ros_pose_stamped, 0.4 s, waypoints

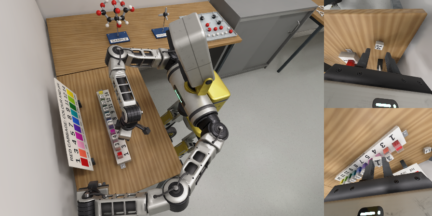R 393 42 121, 18 -9 -98, 44 90 -1, 23. L 557 207 51, -10 -44 -89, 97 -24 0, 44. Base. Camera 461 401 950, -30 -45 -84, -92 38 13
right_pose: {position: {x: 0.3933, y: 0.0418, z: 0.1207}, orientation: {x: 0.225, y: 0.969, z: -0.025, w: 0.098}}
right_gripper: {position: 0.0227}
left_pose: {position: {x: 0.5571, y: 0.2070, z: 0.0514}, orientation: {x: 0.765, y: 0.600, z: -0.183, w: 0.145}}
left_gripper: {position: 0.0437}
base: {forward: 0.0000, left: 0.0000, turn_left: 0.000}

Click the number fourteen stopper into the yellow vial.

right_pose: {position: {x: 0.4263, y: 0.1005, z: 0.1088}, orientation: {x: 0.012, y: 0.994, z: -0.001, w: 0.104}}
right_gripper: {position: 0.0127}
left_pose: {position: {x: 0.5571, y: 0.2070, z: 0.0512}, orientation: {x: 0.765, y: 0.600, z: -0.183, w: 0.145}}
